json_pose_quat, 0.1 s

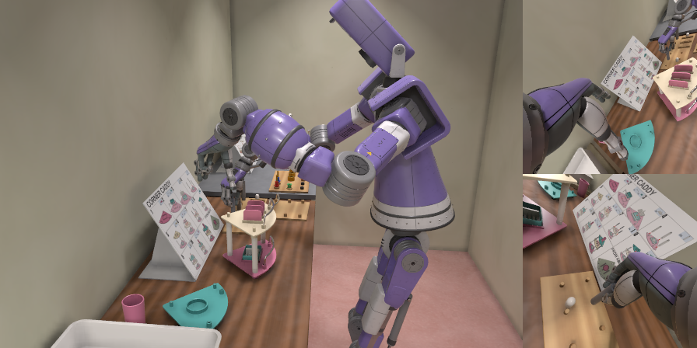R 559 -253 873, 0 0 -100, 70 71 0, 11, tips 16 34 125, 24 60 126, 6 60 126, -10 41 63. L 477 317 1172, 0 0 -100, -82 57 0, 96, tips 15 12 123, 24 -105 124, 6 -106 125, -10 -41 66. Base. Camera 202 1408 1566, 14 -94 -32, -99 -14 -1
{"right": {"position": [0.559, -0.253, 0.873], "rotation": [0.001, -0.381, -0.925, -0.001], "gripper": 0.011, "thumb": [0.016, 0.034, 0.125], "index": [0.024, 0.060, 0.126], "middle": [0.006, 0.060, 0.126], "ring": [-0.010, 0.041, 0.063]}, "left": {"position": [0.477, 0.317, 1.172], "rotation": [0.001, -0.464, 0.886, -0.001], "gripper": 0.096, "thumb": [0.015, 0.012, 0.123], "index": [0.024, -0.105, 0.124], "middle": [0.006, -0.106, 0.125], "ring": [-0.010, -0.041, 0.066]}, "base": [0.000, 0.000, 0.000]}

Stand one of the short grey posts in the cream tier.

{"right": {"position": [0.559, -0.253, 0.899], "rotation": [0.002, -0.381, -0.925, -0.001], "gripper": 0.000, "thumb": [0.016, 0.045, 0.122], "index": [0.023, 0.054, 0.124], "middle": [0.006, 0.052, 0.123], "ring": [-0.010, 0.041, 0.061]}, "left": {"position": [0.477, 0.316, 1.172], "index": [0.024, -0.106, 0.124], "ring": [-0.010, -0.040, 0.066]}}
